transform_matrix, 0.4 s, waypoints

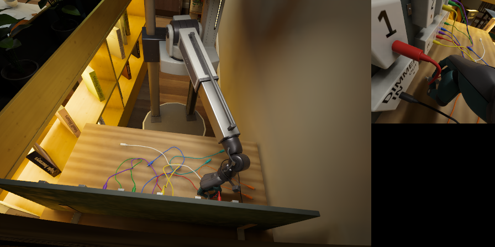R 824 46 51, 43 5 -90, -22 -96 -15, 0, tips 16 36 105, 21 57 103, 7 32 70, -8 28 64, -17 31 56. Base. Camera 1011 -161 899, -57 15 -81, 12 99 9
matrix: 0.878 -0.219 0.425 0.824 -0.262 -0.964 0.046 0.046 0.400 -0.152 -0.904 0.051; gripper: 0.000; thumb: 0.016 0.036 0.105; index: 0.021 0.057 0.103; middle: 0.007 0.032 0.070; ring: -0.008 0.028 0.064; little: -0.017 0.031 0.056
base: 0.000 0.000 0.000

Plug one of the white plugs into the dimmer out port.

matrix: 0.878 -0.262 0.401 0.840 -0.300 -0.954 0.032 0.044 0.374 -0.148 -0.916 0.053; thumb: 0.019 0.047 0.098; index: 0.022 0.047 0.097; middle: 0.007 0.033 0.069; ring: -0.008 0.028 0.062; little: -0.017 0.031 0.057
